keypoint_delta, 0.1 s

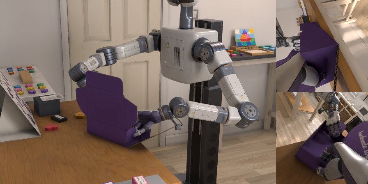R -176 607 1656, 0 100 0, 82 0 -58, 11, tips 15 34 124, 21 60 124, 4 61 124, -12 61 121, -28 60 109. L -18 629 1496, -62 47 -63, 71 0 -71, 0, tips 14 -40 124, 20 -52 125, 2 -51 124, -13 -50 121, -28 -49 109. Base. Camera 1493, 0 28 96, 100 0 0

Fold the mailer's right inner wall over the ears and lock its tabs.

R500469500496500503504500497t500499500i500499500m500500500r500500500l500504500 L500504500502498496495498502t499474488i500519491m502509494r501502499l500500500 B500500500
